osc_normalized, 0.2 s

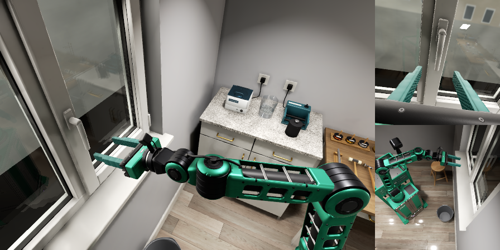R 716 515 1354, 70 66 -27, 69 -73 1, 70. Camera 172 474 1886, 70 -29 -65, -34 -94 5

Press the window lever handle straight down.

done
